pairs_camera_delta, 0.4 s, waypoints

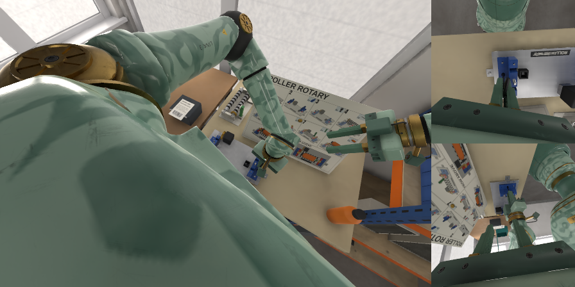R 326 -4 426, -62 15 77, -35 83 -44, 41. L 184 90 615, -1 47 88, -68 -65 34, 5. Base. Head 50 62. Camera 663, 0 -47 -88

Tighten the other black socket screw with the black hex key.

R: position x=+1 y=+0 z=+0 | L: position x=+2 y=-13 z=-25 rotation rx=-0.6 ry=+0.7 rz=-1.5 grip=-5 | base forward=+0 left=+0 turn_left=+0.0
